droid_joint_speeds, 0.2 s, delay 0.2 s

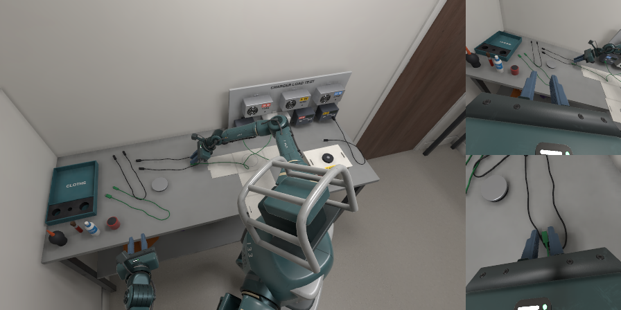R joints 87 63 -113 82 -71 27 -24, 584 -362 44, 55 32 -77, 51 -86 0, 20. L joints 120 71 -123 129 -118 16 35, 476 148 273, 64 -67 -38, -72 -70 1, 27. Torso joints 375. Base. Camera 87 312 1139, 23 -57 -79, -91 -42 3

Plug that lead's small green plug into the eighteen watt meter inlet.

[-0.15, -0.13, 0.06, -0.18, 0.09, -0.05, -0.10, 0.85, 0.00, 0.00, 0.00, 0.00, 0.00, 0.00, 0.00, 0.76, 0.000, 0.000, 0.000, 0.00]
